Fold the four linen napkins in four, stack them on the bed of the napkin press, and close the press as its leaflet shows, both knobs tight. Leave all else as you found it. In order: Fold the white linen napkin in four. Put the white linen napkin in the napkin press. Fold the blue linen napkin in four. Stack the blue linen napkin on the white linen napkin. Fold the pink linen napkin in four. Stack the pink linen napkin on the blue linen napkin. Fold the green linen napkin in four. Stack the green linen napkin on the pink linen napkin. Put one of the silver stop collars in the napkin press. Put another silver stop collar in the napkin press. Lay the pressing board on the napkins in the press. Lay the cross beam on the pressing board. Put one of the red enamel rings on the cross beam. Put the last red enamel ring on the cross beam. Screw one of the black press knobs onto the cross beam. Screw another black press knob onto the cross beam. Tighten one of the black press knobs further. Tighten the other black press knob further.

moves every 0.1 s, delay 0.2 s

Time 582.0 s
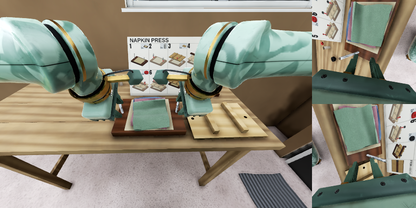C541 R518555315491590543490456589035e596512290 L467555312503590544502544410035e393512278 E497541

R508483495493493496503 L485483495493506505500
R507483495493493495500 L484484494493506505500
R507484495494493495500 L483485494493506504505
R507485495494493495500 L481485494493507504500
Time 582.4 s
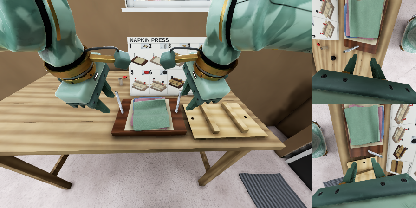C541 R522548313492594533478466592042e597508288 L461547309501594534490534406040e390509274 E497541

R507486496494494495504 L481487493493507504500
R505489497495495496500 L485490494494505504500
R504492498496496498500 L489493496496503503500
R503496499498498499500 L494496498
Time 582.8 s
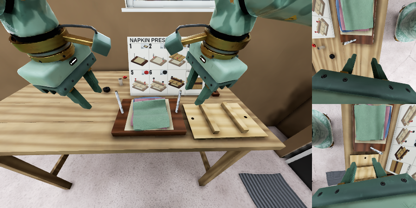C541 R525542311497597524467477591046e596504286 L453541307499597523479523405045e387506270 E497541

hold
hold
hold
hold
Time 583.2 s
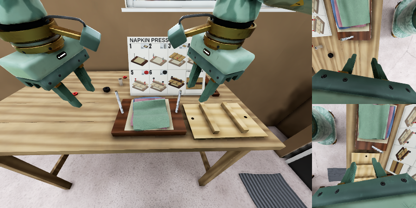C541 R526540311497598521464480591046e596504286 L451540306497598521477520405045e387506269 E497541

L500499499
R498500501499501500497 L504499501499499499497
R494500503498503501500 L510500505498498498500e509501509
R489502506496505502500 L518502509496496497496e516502516
R485504509495507504494 L525504513495494496500
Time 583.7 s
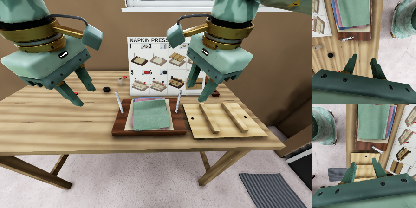C541 R524540312497598519466481592043e595504287 L453540307498598519479519404042e389506271 E497541

R483506510494509504489 L527506514494494495494
R483508510494509504500 L527508513494493495500
R483509510494509505494 L524510513494493495495
R486511509494509505500 L522512512495493494500
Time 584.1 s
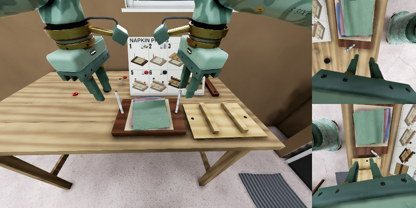C541 R517543316494599511478488597032e589505291 L464543313504599510489510401032e398507279 E497541

R487512508494509504495 L520513510495493494494
R487514508494509504500 L518514509494493494500
R488516508495507504496 L515516510496494496497
R488519507497504502500 L514519509498497498500
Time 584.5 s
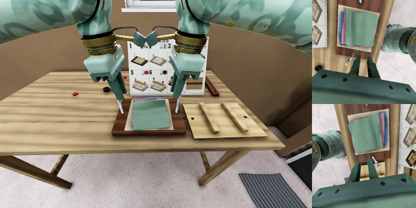C541 R511548320489599503491496600021e585508294 L472548318510599503499503400021e403510284 E497541

R489522507499502501500 L513522508499499498497
R490525507e494521509 L510525507
R493526505501500500497 L507526505
R496524503 L505524502
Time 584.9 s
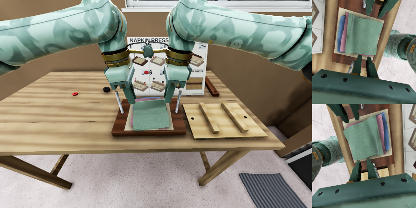C541 R506559324486599499497501600017e581516299 L479559322514599499504499400015e408518289 E497541

R498520501 L503521500
R499518499 L501519500
R499518499 L500517500
R499516500 L501515499
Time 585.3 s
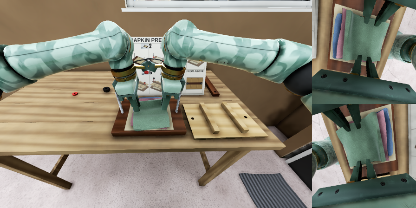C541 R504569324487599500497500600014e580523300 L480569323514599500503499400015e408524291 E497541

R500513500 L501512499
R500509499 L500508499
R500505499 L500505499
hold
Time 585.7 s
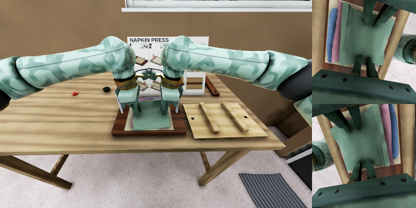C541 R504575325487599500497500600014e580526301 L481575323514599500503499400015e408527291 E497541

L500500500500500500497
L500499500500500500496
L500499499
L500499499500500500503
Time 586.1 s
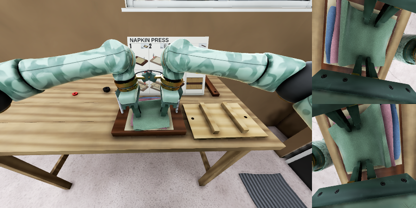C541 R504576325486599500497500600014e580527301 L481576323514599500503499400011e408529292 E497541

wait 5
L500500499
R500500499
L500501499
hold
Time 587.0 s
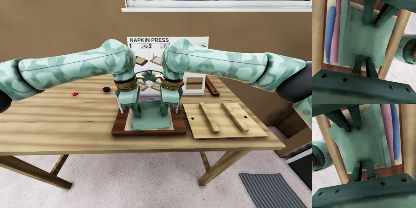C541 R504576325486599500497500600014e580527301 L481576323514599499503499400014e408529292 E497541

R500500500
L500500500
R500500501 L500500502
R500500502 L501500503
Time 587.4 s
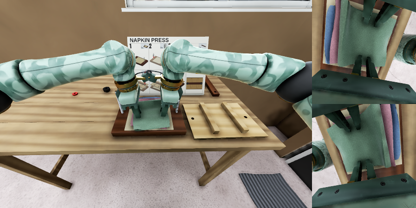C541 R504576325486599500497500600014e580527301 L481576323514599499503499400014e408529292 E497541

R500500503 L501500503
R500500503 L500501503
R500500503 L499501504
R499500503 L500500504
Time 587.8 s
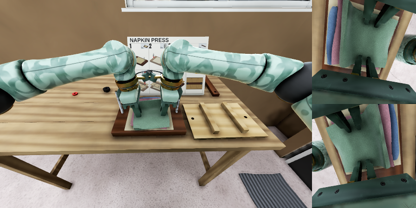C541 R504576326486599500497500600014e580528301 L481576325514599499503499400014e408529292 E497541

R499500503 L500500503
R500501503 L500500503
R500500503 L500500504
R500500503 L500500504
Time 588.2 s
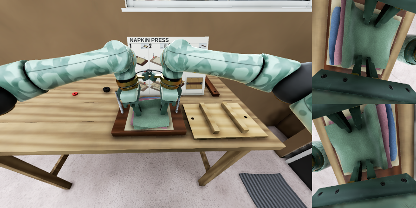C541 R504577328487599500497500600014e579528302 L481577327514599499503499400014e409530292 E497541

R500500503 L500500503
R500500503 L500500503
R500500504 L500500504
R500500503 L500500504
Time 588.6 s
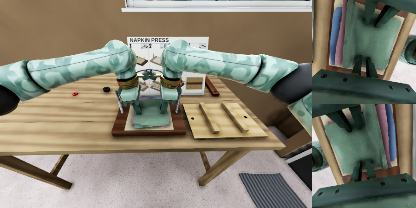C541 R504577329486599500497500600014e578528302 L481577329514599499503499400014e410530293 E497541

R500500501
hold
hold
R500493500 L500494499501500500500
R500485500 L500487499501500501503
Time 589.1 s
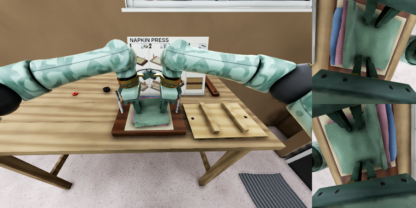C541 R504577330486599500497500600014e578529302 L481577330514599499503499400014e411530293 E497541

R500477499 L500478499501500501503
R501471499500500501505 L500471498501500500500
R501467498 L499466496
R501465496500500500503 L499465495500500500505
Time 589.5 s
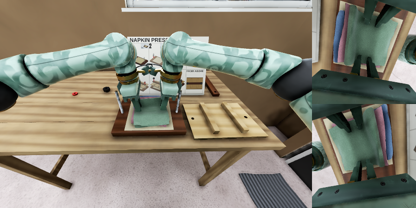C541 R504570330486599500497500600017e578523301 L481570329513599501503500400017e411524292 E497541

R502466495 L499466494
R503470495500500500503 L499470494500500500504
R503475495 L499475495500499500500
R504481494501501499503 L497481497501498501500
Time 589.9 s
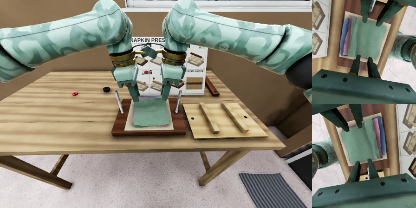C541 R505555329486599500497500600026e577514299 L480555327514599501503501400026e412515290 E497541

R506486494502503499500 L494486498502495501500
R508489493503505499503 L491489498503493502505
R510490493503505498500 L486490498504492502500
R513491493503505498503 L483491497505492502503
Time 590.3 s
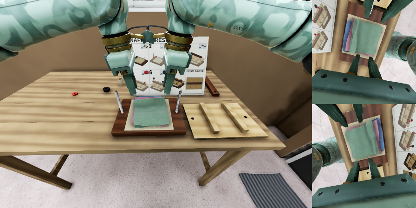C541 R507548327487599502499498600028e579510297 L479548326513599503507502400026e411511288 E497541

R516492492504506498500 L478492497504491502500
R519492492504506498500 L475493496504491502503
R522493492503505498500 L471493496504492502500
R523494491503505498505 L468494496504492503503
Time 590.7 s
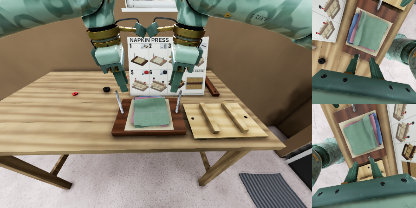C541 R512544324490599508507492599034e584506293 L471544325509599511520509402034e405507284 E497541

R525495491503505498500 L466495496504492503500
R528496491503505498503 L463495495504492502503
R529496490503506498500 L460496495503491502500
R529497490503506498500 L459497496503491503500
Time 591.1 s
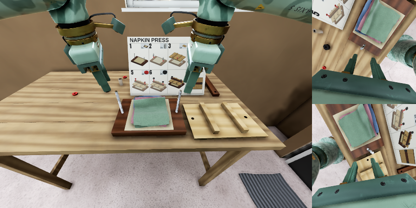C541 R524541320493599515516486598043e596503286 L455541324503598519533517407043e392505274 E497541

R525498491503504498500 L465498496503494502500
R518499494502503499500 L475499497502496501500
R509500497 L487500498501497501500
hold
